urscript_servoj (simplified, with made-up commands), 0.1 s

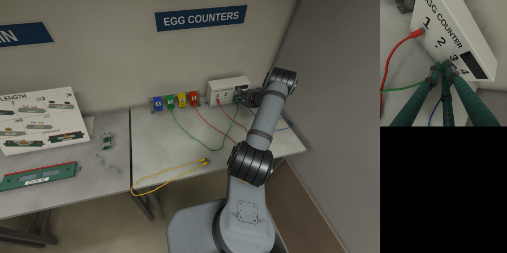R joints 25 16 65 85 91 41 -60, 748 -313 76, 76 9 -64, 64 7 76, 17. Torso joints 831. Base. Camera 14 151 809, 61 -14 -78, -23 -97 0
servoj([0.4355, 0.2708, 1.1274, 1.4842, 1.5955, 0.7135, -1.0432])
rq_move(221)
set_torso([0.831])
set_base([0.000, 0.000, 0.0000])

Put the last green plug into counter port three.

servoj([0.4411, 0.2457, 1.1497, 1.4271, 1.5797, 0.6984, -0.9923])
rq_move(254)
set_base([0.000, 0.000, 0.0002])
